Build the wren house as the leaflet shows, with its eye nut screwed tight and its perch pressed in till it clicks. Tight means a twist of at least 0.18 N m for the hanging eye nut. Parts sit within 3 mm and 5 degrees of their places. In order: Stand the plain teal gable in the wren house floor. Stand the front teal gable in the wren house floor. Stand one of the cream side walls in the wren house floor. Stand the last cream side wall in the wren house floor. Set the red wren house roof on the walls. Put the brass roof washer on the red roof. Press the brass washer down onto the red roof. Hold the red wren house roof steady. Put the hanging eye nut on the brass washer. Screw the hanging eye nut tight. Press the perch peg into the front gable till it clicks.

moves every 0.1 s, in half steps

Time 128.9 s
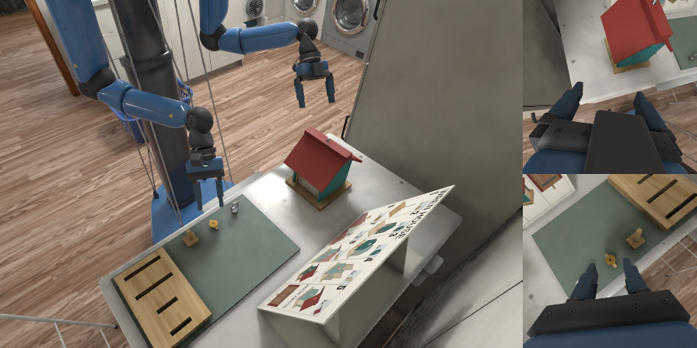C547 R467672378513579440402500479046e387616444 L546647466520576438405500469094e458616521

R501510492
hold
hold
hold
hold
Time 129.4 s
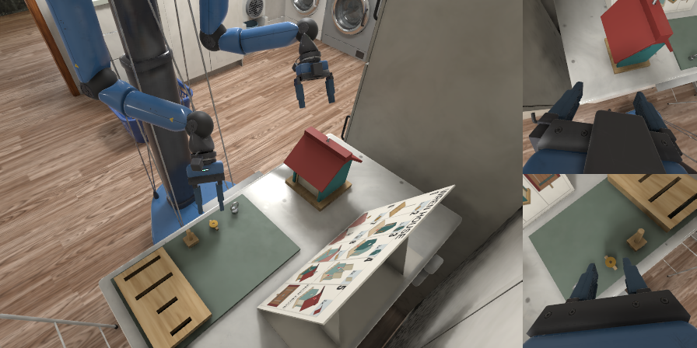C547 R467673377513579439402500479046e387616444 L546647466520576438405500469094e458616521

R501510492
R504522485
R506528478
R505530476
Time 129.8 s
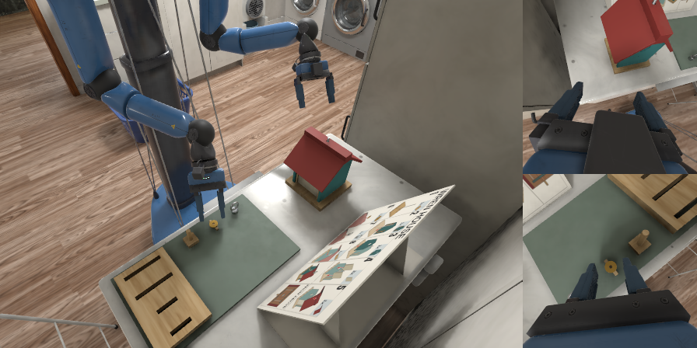C547 R468679373513579439402500479046e390617443 L546647466520576438405500469094e458616521

R504526479
R504520485
R500510493
R499502498
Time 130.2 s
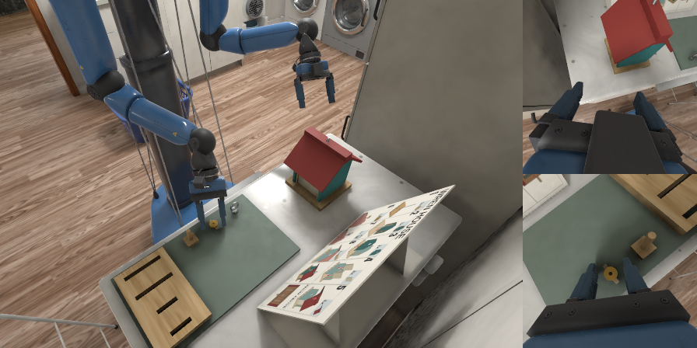C547 R469682370513579439402500479046e392617442 L546647466520576438405500469094e458616521

hold
R500500500501500502460
R500500500501500502460
R500500500500500500460
R500500500500500500462
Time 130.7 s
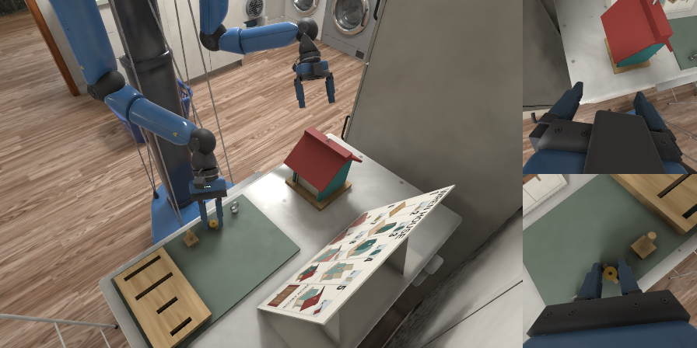C547 R469682370512579440402500479024e393617442 L546647466520576438405500469094e458616521

hold
hold
hold
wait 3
R500480500
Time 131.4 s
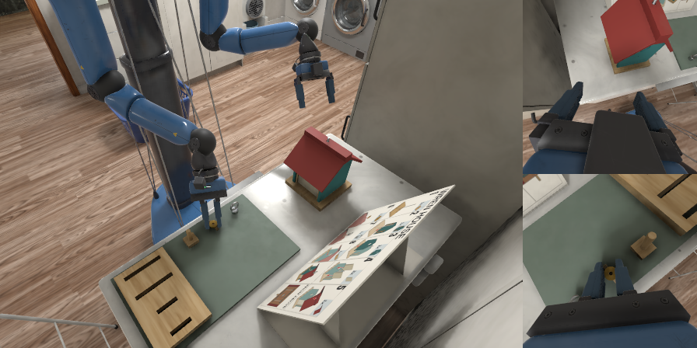C547 R469682370512579440402499479022e393617442 L546647466520576438405500469094e458616521

R500460503
R505438506500498500500
R517422509500496500500
R545420526500488500500
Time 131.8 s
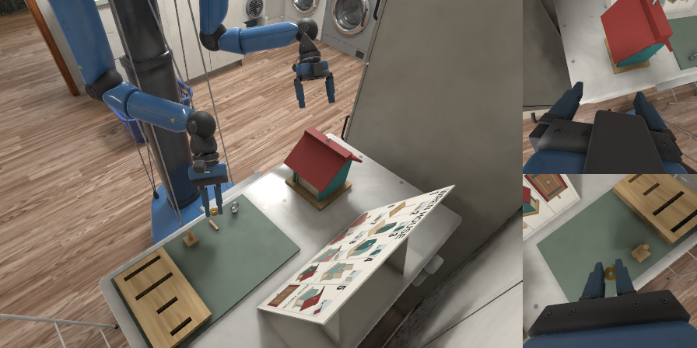C547 R472667372514579440403500477022e391617443 L546647466520576438405500469094e458616521

R577426545500480500500
R593432553501478502500
R598436556501476502500
R599436558500474500500
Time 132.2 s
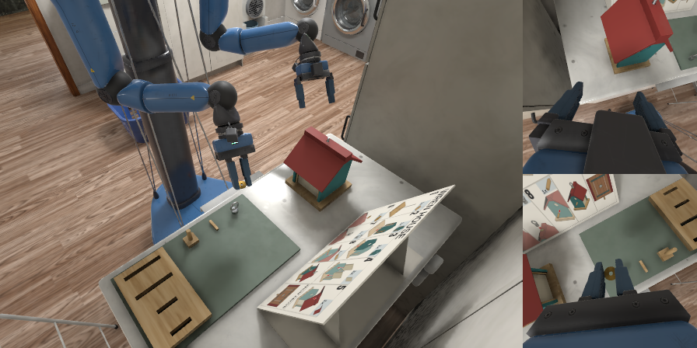C547 R492652384524579444408499460022e400617439 L546647466520576439405500469094e458616521

R598436556500472500500
R598440556502472499500
R601444557502474499500
R605448556500474500500
